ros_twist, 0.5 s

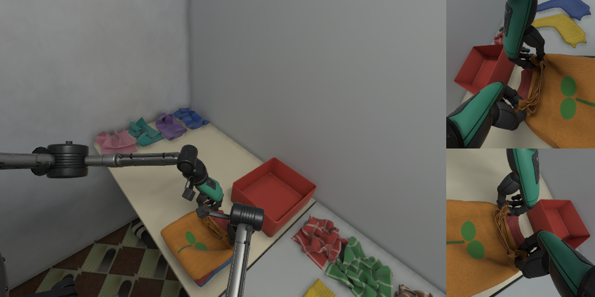R 533 -100 87, -19 -16 -97, 74 62 -25, 3, tips 16 43 122, 21 61 125, 4 61 125, -12 57 122, -27 58 109. L 532 38 88, -20 15 -97, -75 61 25, 3, tips 16 -42 122, 20 -59 125, 4 -60 125, -13 -55 122, -28 -57 109. Base. Camera 265 -292 707, 54 55 -63, 75 -65 8

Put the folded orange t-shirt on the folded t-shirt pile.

right_twist: {linear: {x: 0.007, y: 0.000, z: -0.008}, angular: {x: -0.02, y: 0.02, z: 0.00}}
right_gripper: {position: 0.000}
right_thumb: {thumb_x: 0.000, thumb_y: 0.000, thumb_z: 0.000}
right_index: {index_x: 0.000, index_y: 0.000, index_z: 0.000}
right_middle: {middle_x: 0.000, middle_y: 0.000, middle_z: 0.000}
right_ring: {ring_x: 0.000, ring_y: 0.000, ring_z: 0.000}
right_little: {little_x: 0.000, little_y: 0.000, little_z: 0.000}
left_twist: {linear: {x: 0.009, y: -0.001, z: -0.009}, angular: {x: 0.01, y: 0.02, z: 0.00}}
left_gripper: {position: 0.000}
left_thumb: {thumb_x: 0.000, thumb_y: 0.000, thumb_z: 0.000}
left_index: {index_x: 0.000, index_y: 0.000, index_z: 0.000}
left_middle: {middle_x: 0.000, middle_y: 0.000, middle_z: 0.000}
left_ring: {ring_x: 0.000, ring_y: 0.000, ring_z: 0.000}
left_little: {little_x: 0.000, little_y: 0.000, little_z: 0.000}
cmd_vel: {linear: {x: 0.000, y: 0.000}, angular: {z: 0.000}}
